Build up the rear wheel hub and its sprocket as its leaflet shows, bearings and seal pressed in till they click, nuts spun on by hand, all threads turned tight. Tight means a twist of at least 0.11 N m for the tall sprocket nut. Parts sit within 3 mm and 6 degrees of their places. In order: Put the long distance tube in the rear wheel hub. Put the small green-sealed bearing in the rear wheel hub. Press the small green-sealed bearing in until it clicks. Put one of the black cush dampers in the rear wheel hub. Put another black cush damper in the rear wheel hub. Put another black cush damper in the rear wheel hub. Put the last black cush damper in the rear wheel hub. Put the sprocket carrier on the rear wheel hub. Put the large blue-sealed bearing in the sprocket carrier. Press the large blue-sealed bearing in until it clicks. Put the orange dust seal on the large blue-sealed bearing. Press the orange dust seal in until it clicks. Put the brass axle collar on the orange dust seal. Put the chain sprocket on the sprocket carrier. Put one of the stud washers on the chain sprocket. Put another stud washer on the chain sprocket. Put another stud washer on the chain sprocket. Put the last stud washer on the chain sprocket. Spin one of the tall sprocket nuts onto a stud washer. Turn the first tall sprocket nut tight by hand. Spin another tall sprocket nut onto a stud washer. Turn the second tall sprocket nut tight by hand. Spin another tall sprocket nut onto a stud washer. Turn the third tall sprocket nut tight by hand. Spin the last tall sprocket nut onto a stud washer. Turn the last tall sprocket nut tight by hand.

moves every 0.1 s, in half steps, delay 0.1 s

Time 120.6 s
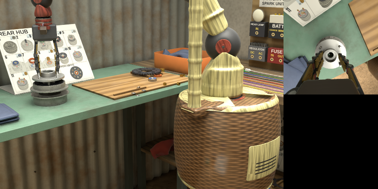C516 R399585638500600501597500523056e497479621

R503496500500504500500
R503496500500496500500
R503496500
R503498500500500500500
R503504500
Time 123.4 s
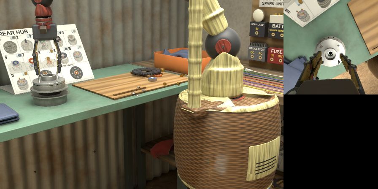C516 R401582639500600500598500521068e499477622

R586476559
R600486567
R607494571
R606496570
R605496571
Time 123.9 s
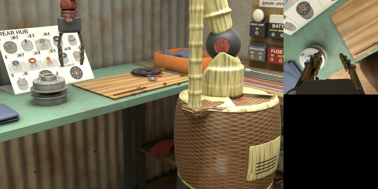C516 R426579656499600500598501521059e517466627

R605496571
R606496573
R607498571
R606496573
R606496573
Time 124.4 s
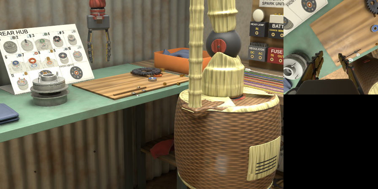C516 R453580675499600500598501521057e534460630

R606496573
R606498573
R606496573
R606498573501500498500
R606498573
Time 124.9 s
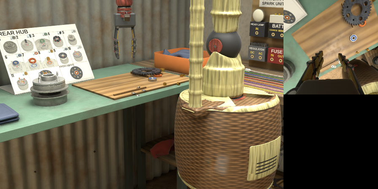C516 R480579693499600500598501521057e546458631

R605504571
R597526568
R588554560
R565584544
R543596530
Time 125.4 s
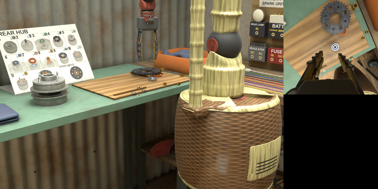C516 R503590709499600500598501521057e550460639

R523592514
R511572506
R504540501
hold
hold
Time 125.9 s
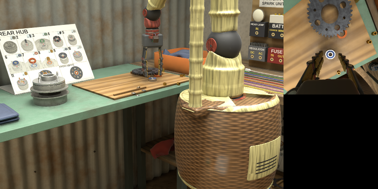C516 R506606711500600500598500521057e546465647

hold
R499508502
R497518503
R499520502
R502514501
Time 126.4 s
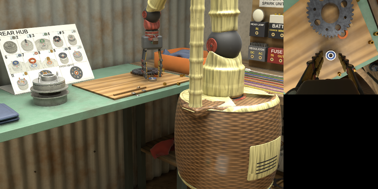C516 R505609712500600500598500521057e545466648

R504506498
hold
hold
R501498498499498502478
hold
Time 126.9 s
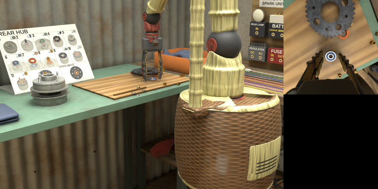C516 R505610712500600500598500522057e545466649

R503498500500500500500
R503496500
hold
hold
hold
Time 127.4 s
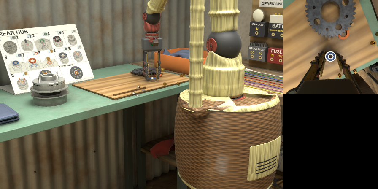C516 R505610712500600500598500522040e545467649

hold
R503496500500500500492
hold
hold
R501498498
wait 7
R500464497
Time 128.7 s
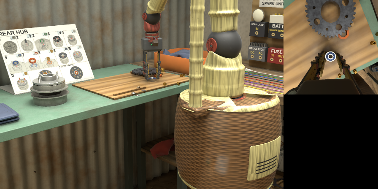C516 R505610712500600500598500522040e545467649

R497428495
R489392491
R478382482
R454388467
R433410452
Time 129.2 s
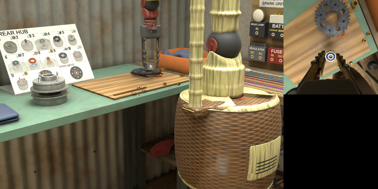C516 R502589709500600501598500522040e550459636

R412442440
R401470431
R396490424
R396496424
R396496424
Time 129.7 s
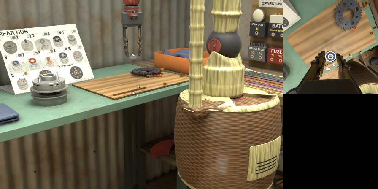C516 R480579694501600501598499521040e546458631

R396496424
R396496424
R394498425
R394498425
R395498423
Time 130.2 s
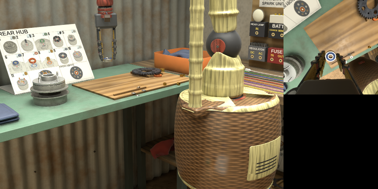C516 R450579673501600500598499522040e530462629

R396496424
R396496424
R396496424
R396496424
R396498424500498503500
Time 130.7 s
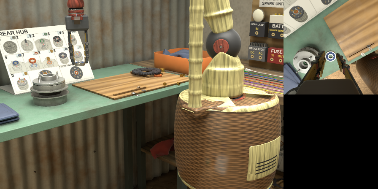C516 R422579654501600500598499522040e513469626

R400500427
R412500434
R430504447
R460512470
R487518487
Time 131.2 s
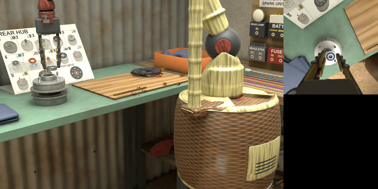C516 R399580638501600500597499522040e498478621

R503512500
hold
hold
R501498498
R501498498501500498500
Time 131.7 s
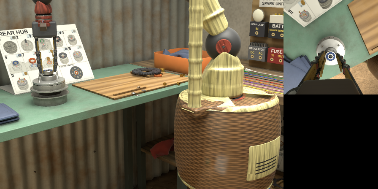C516 R399583638500600500597500522040e497478621

R503498500501500493500
R503498500503500487500
R500500500504500483500
R500500500506500484500
R501500498503500490500
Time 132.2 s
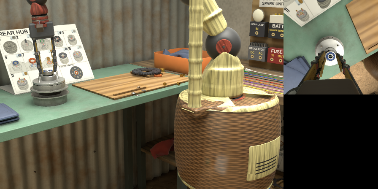C516 R398583638508600502597492522040e492482621

R503498500
R503496500
hold
R500498497
hold
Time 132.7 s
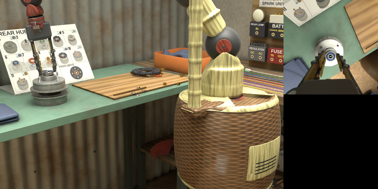C516 R398584638512599503597487522040e490485621

R501498498499500502500
R503498500498500506500
R504500501497500510500
R506498499498500514500
R506496499498500514500
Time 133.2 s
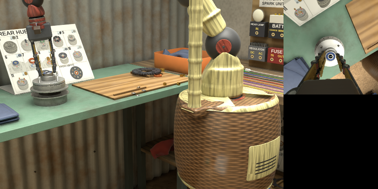C516 R398585638508600502597492522040e493482621

R506496499497500513500
R506498499
R506500502499500504500
hold
R504500501
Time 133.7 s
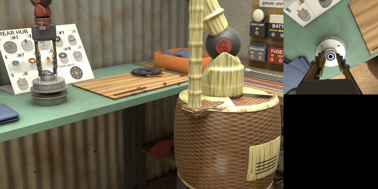C516 R399586638500600500597500522040e496479622

R504496498
hold
hold
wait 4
R504494501
hold
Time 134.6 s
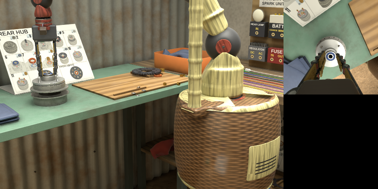C516 R399586638500600500597500522040e496479622

hold
hold
R503496500500500500510
R503496500500500500509
hold
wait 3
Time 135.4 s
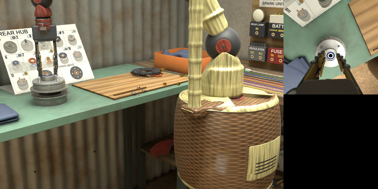C516 R399586638500600500597500522048e496479622

hold
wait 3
R504488498
R504480498500500500481
R503482500
hold
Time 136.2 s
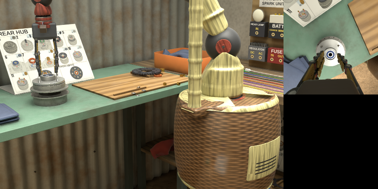C516 R399583638500600500597500522049e497479621

hold
R503496500
hold
hold
hold
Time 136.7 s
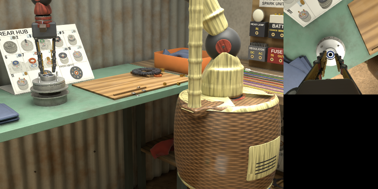C516 R399583638500600500597500522030e497479622

R501496498
R490496497
R478496492
R475498492
R484500494
R494502498
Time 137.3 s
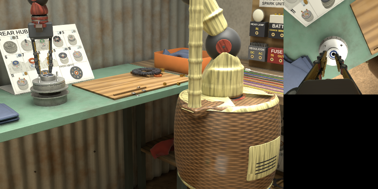C516 R394584637500600500597500522030e493482621

R501508498
R504512498
R503512500
R501512498
R498512499
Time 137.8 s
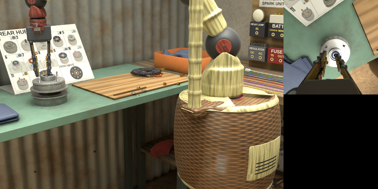C516 R394586637500600500597500522030e492483621

R500512497
R498518499
R497522497
R497526497
R497528497
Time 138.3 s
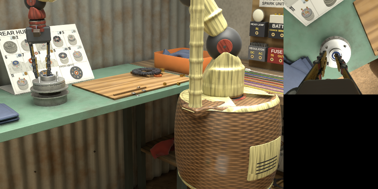C516 R393588637501600501597499522031e490485621

hold
hold
R498510499
R502490501498500506526
R514468512499504507500
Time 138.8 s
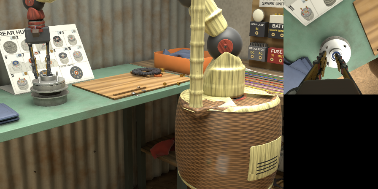C516 R393588637502600501597498522031e490485622

R538448529499506507500
R570446553499512507500
R590462573499516507500
R597484581498518506500
R593494582498520506500
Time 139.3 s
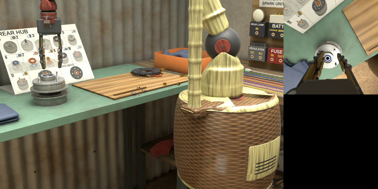C516 R407579649496600500599504513057e507472626

R593500582501522506500
R594496581501524506500
R598496582501524506500
R597494583501524506500
R597496583503524505500
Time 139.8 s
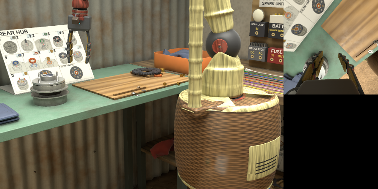C516 R431579670490599500599510493058e526464631

R596496582503524505500
R596496582502526507500
R594496584502526507500
R596496585503526505500
R597498583503526505500
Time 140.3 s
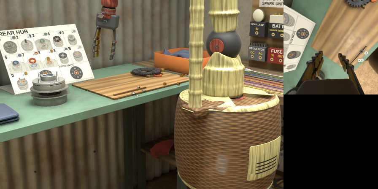C516 R453579690484599504595517473058e538460632

R597498583505526507500
R597496583505524507500
R596496582506524505500
R596496585505524504500
R596498585505524504500
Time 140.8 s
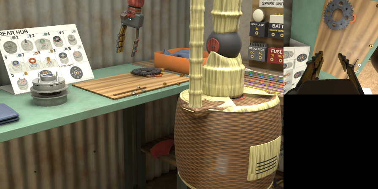C516 R480579713478597512584524451058e551458635

R595502586506524505500
R591518581507522504500
R585538573506522502500
R566566558506520502500
R546586541505518504500
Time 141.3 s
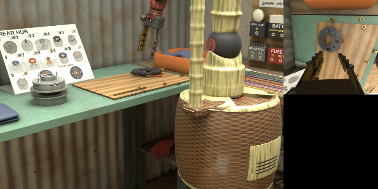C516 R504585734477595520571530436058e555461642

R525590520504512501500
R511572509503508500500
R503540500
hold
hold
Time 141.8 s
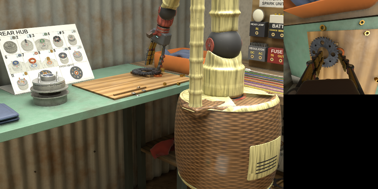C516 R508602738478595523565532431058e553466650

hold
hold
hold
R498498499
R498498499
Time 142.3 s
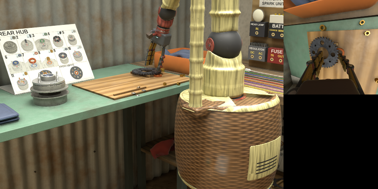C516 R508602738478595523565532431058e553466650

R498498499
hold
hold
hold
R504504498
R505510497
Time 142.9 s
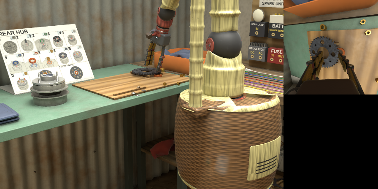C516 R508603738478595523565532432058e553466651

R505514497
R504512498502500501500
R501508498
R501504498
R497500503
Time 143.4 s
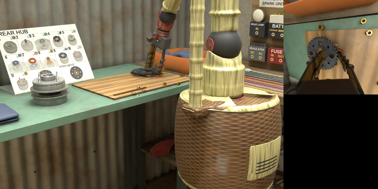C516 R508606738477594524565533432058e552468652

R495498506
R492496509
R491498508
R490498509
R490498509
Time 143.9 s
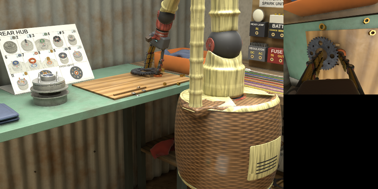C516 R507607740478595523565532432058e551468654

R491496511
R494496508
hold
R500496500
hold
hold
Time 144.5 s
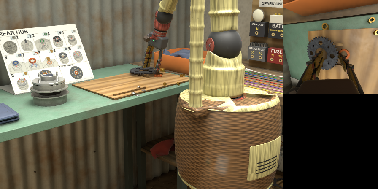C516 R505606741477595523565533432058e550469655

R503492497
R506484492500498500497
R512474489497484497500
R516470484495466493500
R517476486493444489500
R516488484492430485500
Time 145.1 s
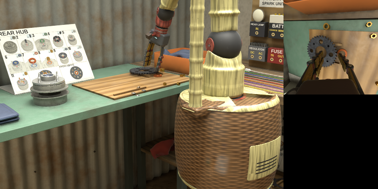C516 R507602739477596518577529443055e552467653

R516496487493422484500
R516500487494420482500
R516500484497422482500
R514500486500422482500
R514504486503422481500
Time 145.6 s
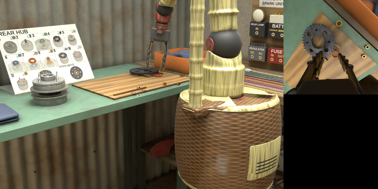C516 R511602736487599500599513506055e550469658

R515508489504424483500
R512518489506436487500
R510524491505452491500
R507518495502474494500
hold
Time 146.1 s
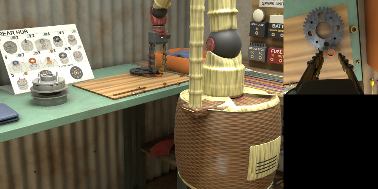C516 R514606733499600500581501558055e547471659

hold
hold
hold
hold
R503496497
hold
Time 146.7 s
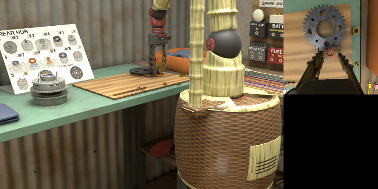C516 R514607733500600500581500559055e547471659

hold
hold
R501508498
R500518497
R500520497
R500512500
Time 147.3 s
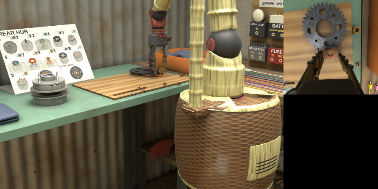C516 R514609733500600500581500559055e547472660

R501504498
R501500498
hold
R501498498502500501481
hold
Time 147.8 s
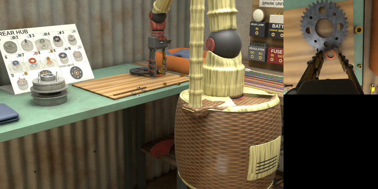C516 R513611733500600500581500559055e546473661

hold
hold
hold
hold
hold
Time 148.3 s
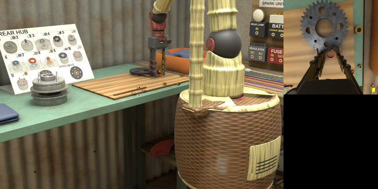C516 R514611733500600500581500559041e546473661

R501496498
R501496498500500500494
hold
hold
hold
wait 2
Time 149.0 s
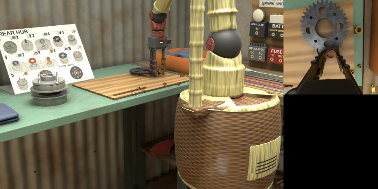C516 R514611733500600500581500559040e546473661

hold
R503496497
R505494497
R505494497
R507494495
hold
R505494494
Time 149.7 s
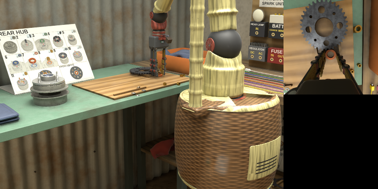C516 R514610733500600500581500559040e547472660

R507486485
R513480475
R516488469
R516500469
R509510479
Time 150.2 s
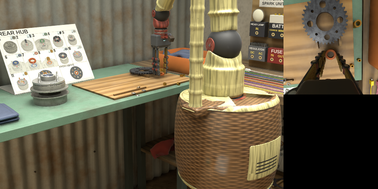C516 R517608727500600501581500559040e549469655

R504510493
R501508498
R502504501
hold
R503498497
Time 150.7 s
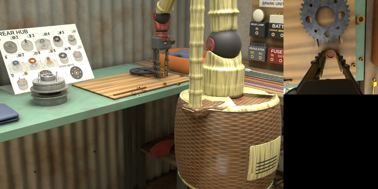C516 R518611726500600500581500559040e549470656

hold
hold
R500496500500498500515
hold
hold
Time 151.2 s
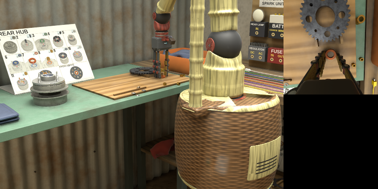C516 R517611726500600500580500560041e549470656

hold
hold
hold
hold
hold
R501484498500524500500
